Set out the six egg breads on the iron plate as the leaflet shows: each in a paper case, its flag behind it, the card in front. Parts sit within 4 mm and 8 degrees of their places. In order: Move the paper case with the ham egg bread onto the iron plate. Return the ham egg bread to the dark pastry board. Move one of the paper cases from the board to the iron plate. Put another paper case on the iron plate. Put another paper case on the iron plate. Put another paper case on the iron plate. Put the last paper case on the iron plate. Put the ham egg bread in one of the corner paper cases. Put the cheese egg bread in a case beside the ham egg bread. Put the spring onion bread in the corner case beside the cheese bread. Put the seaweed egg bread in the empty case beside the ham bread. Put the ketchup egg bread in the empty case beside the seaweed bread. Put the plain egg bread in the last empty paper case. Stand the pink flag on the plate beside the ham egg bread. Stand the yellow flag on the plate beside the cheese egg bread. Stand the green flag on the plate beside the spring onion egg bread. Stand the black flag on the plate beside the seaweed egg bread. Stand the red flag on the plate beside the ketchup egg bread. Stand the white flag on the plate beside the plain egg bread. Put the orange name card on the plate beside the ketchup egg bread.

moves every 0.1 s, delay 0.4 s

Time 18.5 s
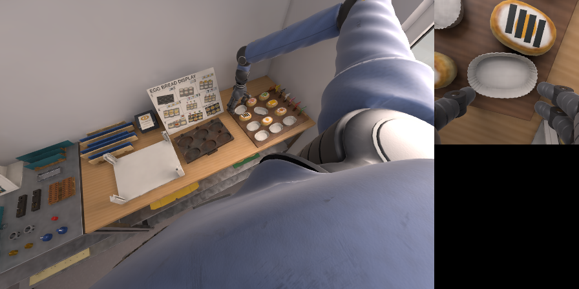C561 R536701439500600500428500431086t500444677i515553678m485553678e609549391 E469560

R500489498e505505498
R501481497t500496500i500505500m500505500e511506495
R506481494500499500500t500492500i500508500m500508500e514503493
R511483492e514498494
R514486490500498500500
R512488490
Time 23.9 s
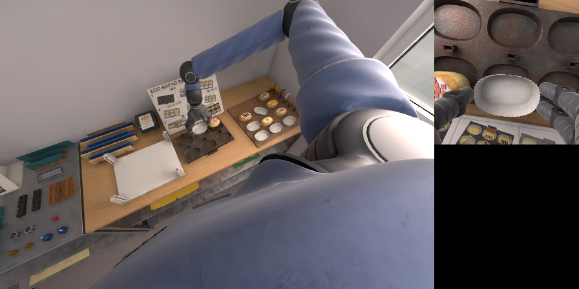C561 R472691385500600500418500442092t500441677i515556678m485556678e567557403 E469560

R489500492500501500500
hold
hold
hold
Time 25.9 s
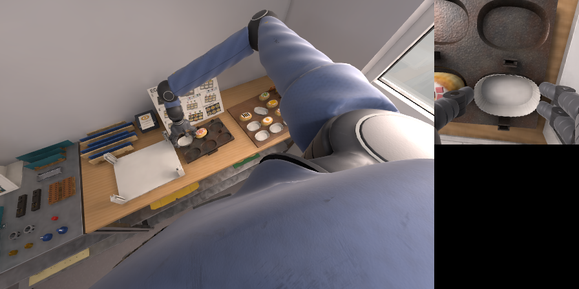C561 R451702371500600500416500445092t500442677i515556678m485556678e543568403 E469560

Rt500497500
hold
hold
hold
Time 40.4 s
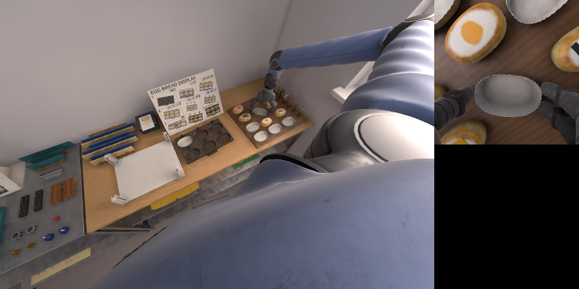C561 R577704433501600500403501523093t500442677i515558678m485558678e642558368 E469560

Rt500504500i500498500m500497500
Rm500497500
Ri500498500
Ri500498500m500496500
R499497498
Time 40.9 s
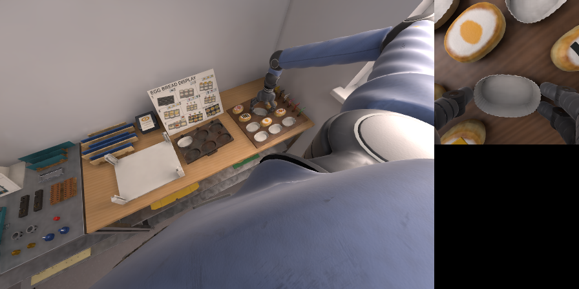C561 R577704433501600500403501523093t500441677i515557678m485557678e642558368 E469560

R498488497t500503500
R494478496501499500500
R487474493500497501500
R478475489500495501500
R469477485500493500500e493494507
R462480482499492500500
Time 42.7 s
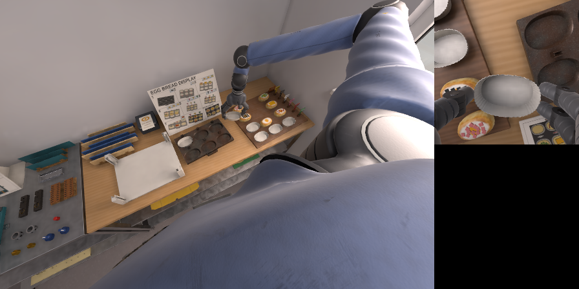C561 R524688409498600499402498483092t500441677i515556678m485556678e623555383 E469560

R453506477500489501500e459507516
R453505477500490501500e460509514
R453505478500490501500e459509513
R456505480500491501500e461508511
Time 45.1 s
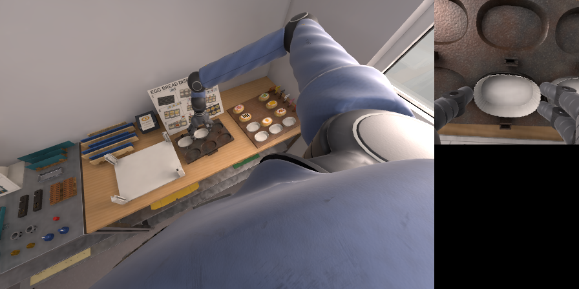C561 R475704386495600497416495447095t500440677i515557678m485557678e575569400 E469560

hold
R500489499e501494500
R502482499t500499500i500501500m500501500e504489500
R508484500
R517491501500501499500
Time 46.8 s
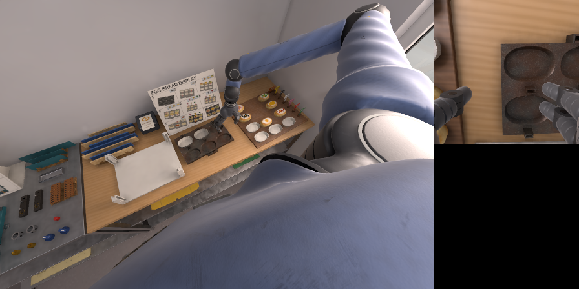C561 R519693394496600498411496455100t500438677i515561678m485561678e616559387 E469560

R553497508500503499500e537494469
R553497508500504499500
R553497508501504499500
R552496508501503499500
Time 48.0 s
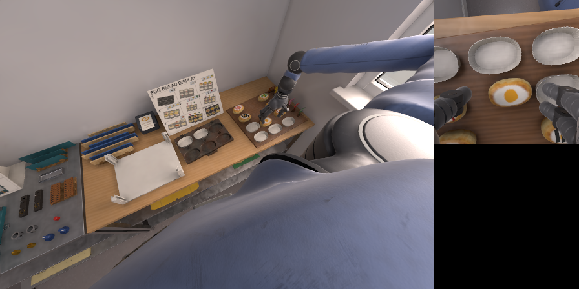C560 R589691408498600499405498468100t500438677i515561678m485561678e662553347 E469560

R537502505501503499500
R525501503e503502493
R512499501e500503498
Re499502501
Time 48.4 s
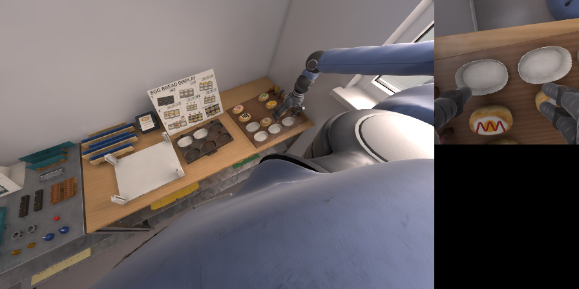C560 R612693412499600499404499473100t500438677i515561678m485561678e668551337 E469560

hold
R499499498
R499499498
R500501498500496500500
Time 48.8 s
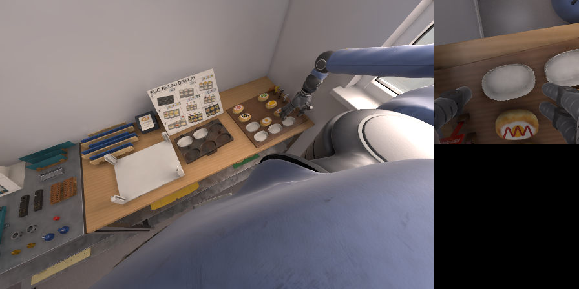C560 R622694414499600500403499475100t500438677i515561678m485561678e670551333 E469560

R500504497500492500500
R500507496500488500500
R500509495500485499500
R500509495501486500500
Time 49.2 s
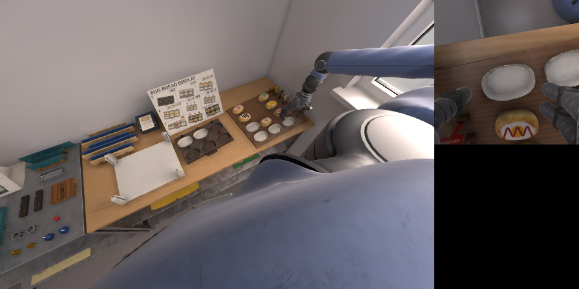C560 R622694414500600500403500474100t500438677i515561678m485561678e670551333 E469560

R500508496501488500500
R500510496500493500500
R500512498
R500508499
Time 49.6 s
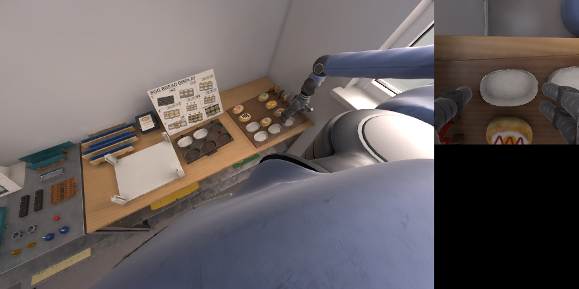C560 R622698413500600500410500456100t500438677i515561678m485561678e669552335 E469560

hold
hold
Rt500505500i500496500m500495500
Ri500495500
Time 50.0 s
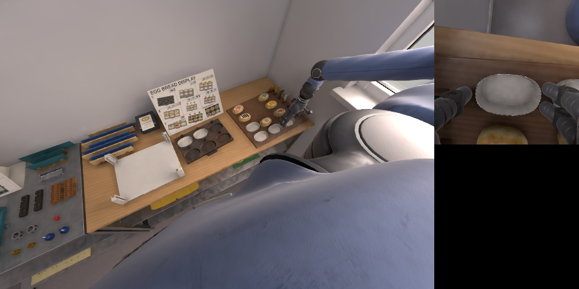C560 R622704412500600500415500448100t500438677i515561678m485561678e668552337 E469560

Ri500495500m500495500
Rt500498500i500495500m500495500
Rt500501500i500498500m500498500
Ri500499500
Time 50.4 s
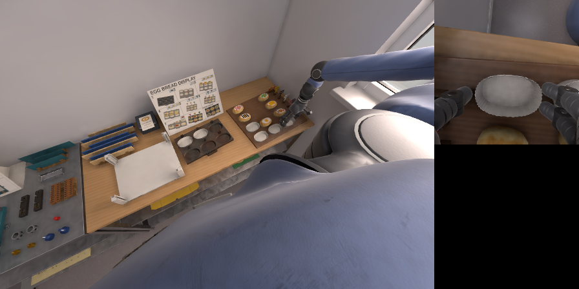C560 R622704412500600500414500448096t500440677i515559678m485559678e668552337 E469560

Rt500505500i500499500m500498500
hold
Ri500498500
hold
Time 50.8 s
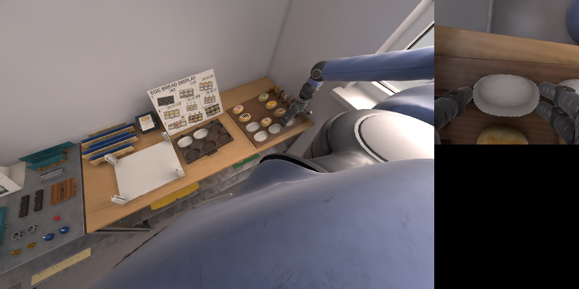C560 R622704412500600500414500448093t500440677i515556678m485556678e668552337 E469560

hold
R498488498
R496478498
R489476497
R479479497
R469481497
R459482496
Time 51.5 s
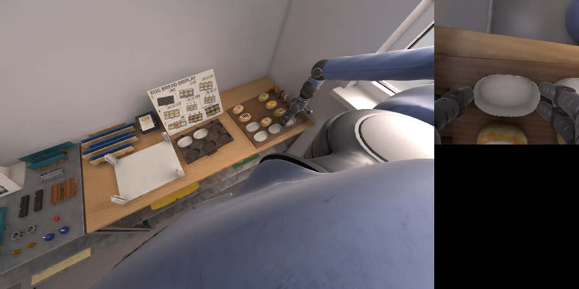C561 R622701412500600500414500448092t500441677i515556678m485556678e669552335 E469560

R452485495
R449487495499499501500
R447492494
R446496495
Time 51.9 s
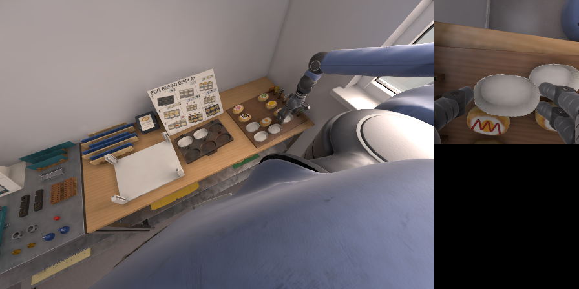C560 R611692411500600500414500448092t500441677i515556678m485556678e669551335 E469560

R446497494
R447497495499500501500e476502532
R447497495e473501532
R446497495e472500532
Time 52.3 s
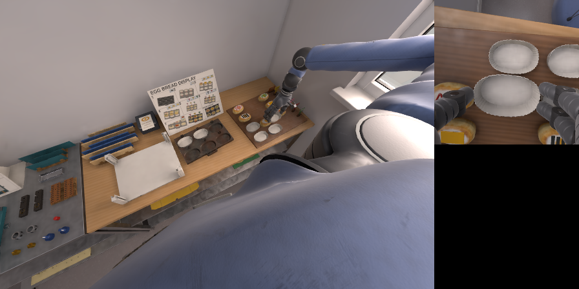C560 R589688409499600500415499448092t500441677i515556678m485556678e664552344 E469560

R446498493
R446498494499500501500
R446499494
R446500494500499501500e464503530
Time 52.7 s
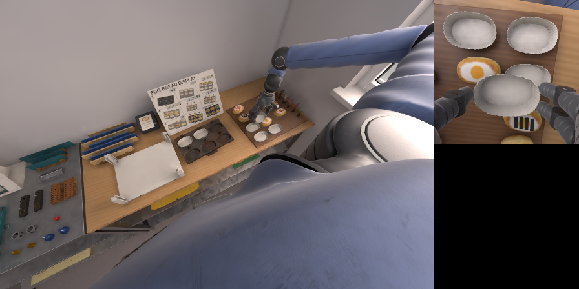C560 R565688407498600499415498448092t500441677i515556678m485556678e653553358 E469560

R447502495e462504529
R447505495500500501500e462506527
R448508494e459508526
R447508494500500501500e456509525
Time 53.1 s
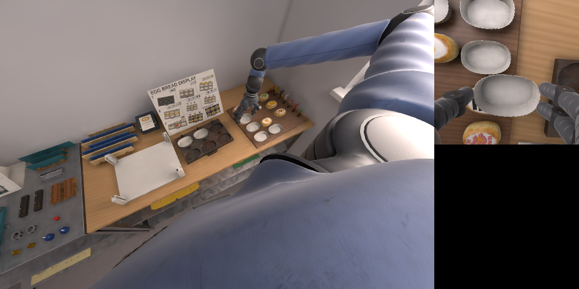C561 R542688405498600498415497448092t500441677i515556678m485556678e638555372 E469560

R450508495
R452508495500499502500
R462506495
R474503497500500501500
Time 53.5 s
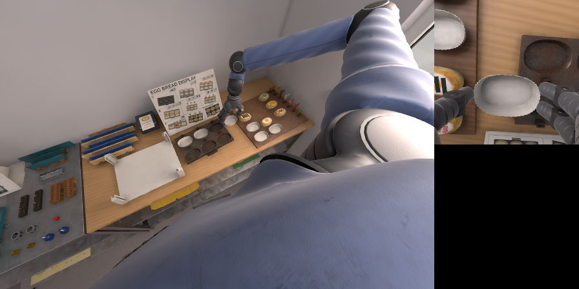C561 R519691402497600498415496447092t500441677i515556678m485556678e619556385 E469560

R488500498
R497499498
hold
hold
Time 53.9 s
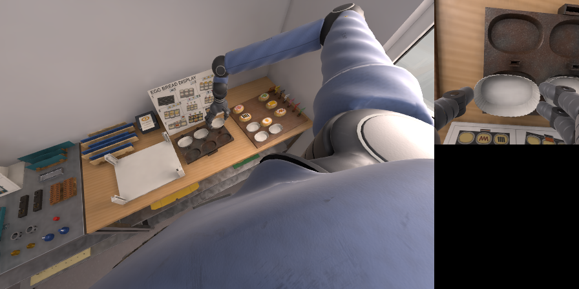C561 R501694401496600497415495447092t500441677i515556678m485556678e603561393 E469560

R499506498
R499513498
R500514498e495505501
R500512499
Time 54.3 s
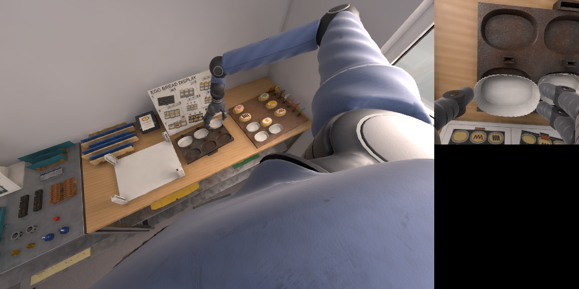C561 R499695401495600497415495447092t500441677i515556678m485556678e600561394 E469560

R500510498
R501508498t500502500
R500504499t500501500i500499500m500499500
Rt500499500i500501500m500501500
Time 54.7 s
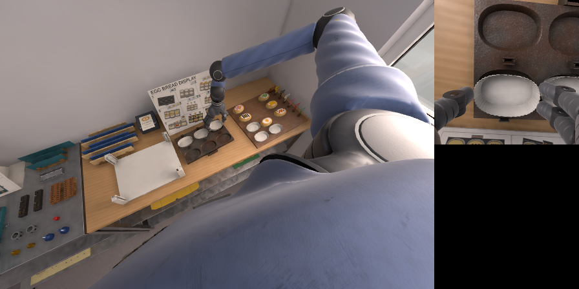C561 R499701400496600497415495447092t500441677i515556678m485556678e598564394 E469560

Rt500498500i500503500m500502500
Rt500497500i500504500m500503500
Ri500503500m500503500
Rt500499500i500502500m500503500
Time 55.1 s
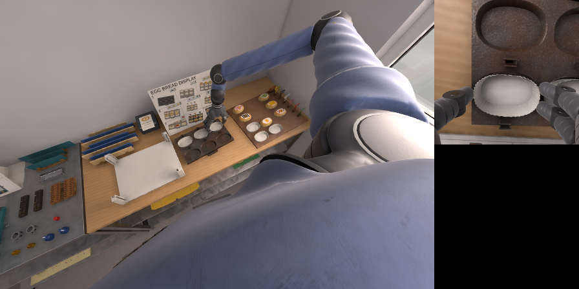C561 R499704400495600497415494447092t500441677i515556678m485556678e597565395 E469560

hold
hold
hold
hold
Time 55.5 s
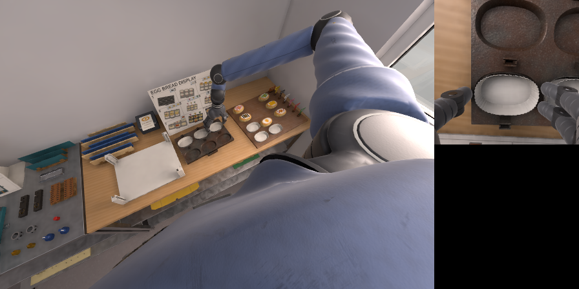C561 R499704400495600497415494447098t500438677i515559678m485559678e598565395 E469560

R500490498
R502482498t500499500i500501500m500501500
R508483498
R515489497500500499500
R527492497i500501500
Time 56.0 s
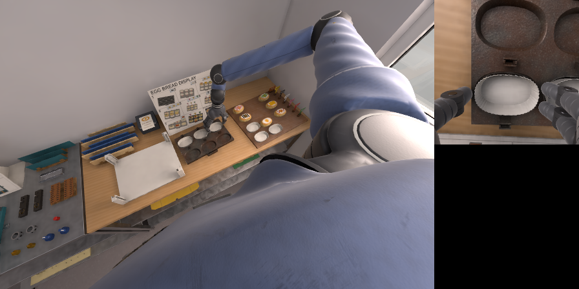C561 R499704400495600497415494447099t500438677i515560678m485560678e598565395 E469560

R538493497
R547492496501499499500e540491481
R551491496e544490477
R551491496e544492474
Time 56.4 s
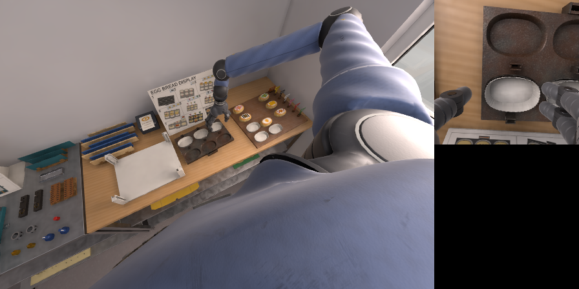C561 R504698400496600497415495447100t500438677i515560678m485560678e602563393 E469560

R551492495500500499500
R551493496
R551494496500500499500
R552495496
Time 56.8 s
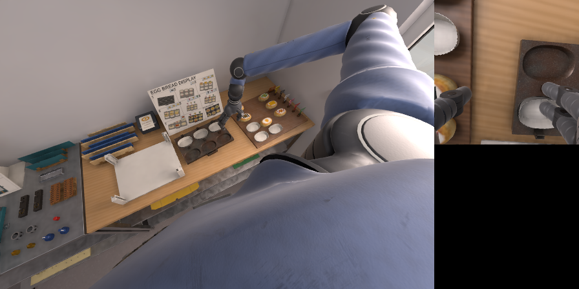C561 R525695399496600498416496446100t500438677i515561678m485560678e620559385 E469560

R552496496
R552497496501500498500
R552498495
R552500495
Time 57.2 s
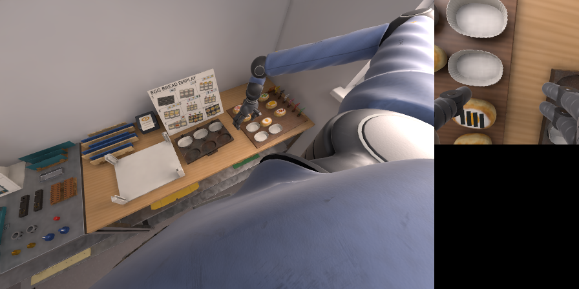C561 R547692398497600499416497446100t500438677i515561678m485560678e639556371 E469560

R552501496
R550502496
R546502496501500499500
R537502497
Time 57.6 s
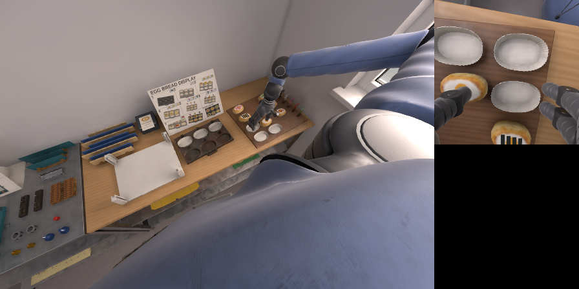C560 R570692397499600499416498446100t500438677i515561678m485560678e655554356 E469560

R525501498
R511500498
R503499498
hold
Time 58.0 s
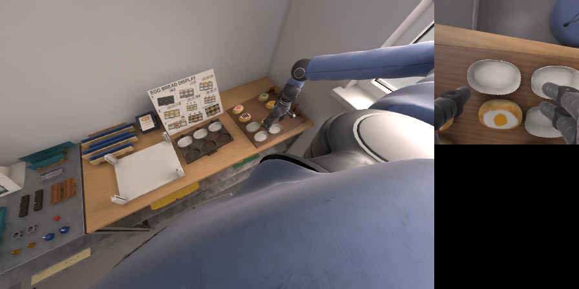C560 R592693397499600500416499446100t500438677i515561678m485560678e666552341 E469560

hold
R500510499500502499500
R501520500
R501521501500502500500
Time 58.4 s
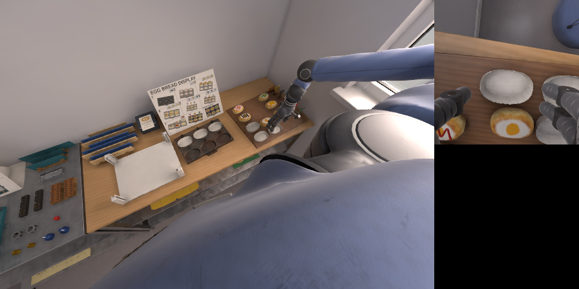C560 R597694396500600500416500446100t500438677i515561678m485560678e668551337 E469560

R500517500
R500509498501500500500
hold
hold
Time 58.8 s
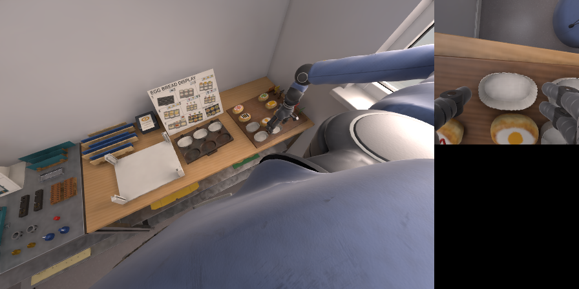C560 R597700397500600500415500448100t500438677i515561678m485560678e667552340 E469560

Rt500505500i500496500m500495500
Ri500495500
Rt500505500i500495500m500495500
Ri500495500m500496500
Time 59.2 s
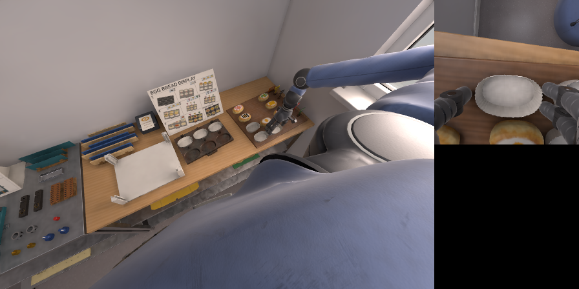C560 R597704397500600500414500448100t500438677i515561678m485560678e665553341 E469560

Rt500501500i500499500m500498500
Ri500499500m500498500
Rt500503500i500498500m500497500
hold
hold
